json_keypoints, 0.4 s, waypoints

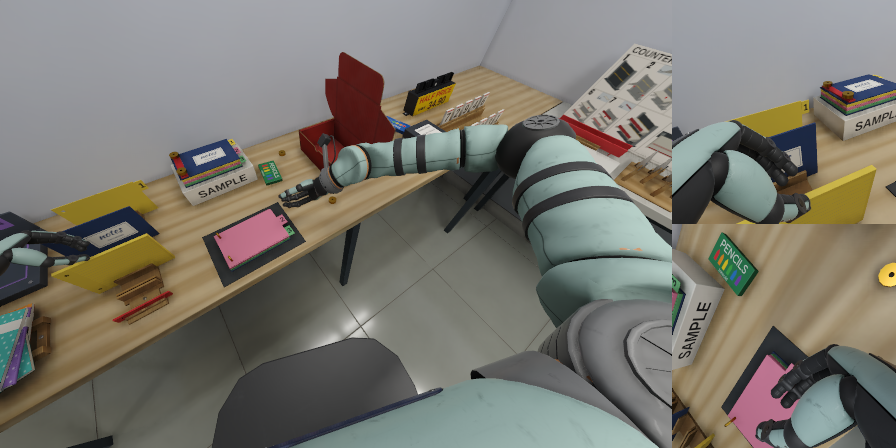R 524 -5 116, -6 99 -12, 32 -9 -94, 23, tips 12 21 105, 18 57 106, 4 57 105. L 453 389 144, 21 -57 -80, -93 -36 1, 19, tips 13 -24 104, 18 -55 106, 4 -55 105. Base. Camera 140 -19 544, 54 -17 -82, -25 -97 4
{"right": {"points": [530.4, -124.2, 130.2, 516.8, -3.2, 136.8, 530.7, -7.2, 95.9], "thumb": [12.1, 21.1, 105.1], "index": [18.0, 56.9, 105.7], "middle": [3.7, 57.2, 105.3]}, "left": {"points": [427.5, 457.4, 240.0, 434.7, 382.5, 144.5, 470.8, 396.3, 144.3], "thumb": [12.6, -23.7, 104.4], "index": [17.8, -55.0, 105.7], "middle": [3.8, -55.0, 105.4]}, "base": [0.0, 0.0, 0.000]}

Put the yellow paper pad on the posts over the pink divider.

{"right": {"points": [549.5, -79.7, 123.7, 515.1, 31.2, 161.1, 541.5, 41.9, 128.4], "thumb": [12.2, 21.0, 105.1], "index": [18.0, 57.0, 105.7]}, "left": {"points": [427.4, 457.4, 239.9, 434.5, 382.5, 144.5, 470.8, 396.3, 144.2], "thumb": [12.6, -23.5, 104.5], "index": [17.7, -54.1, 105.7], "middle": [3.8, -55.1, 105.3]}}
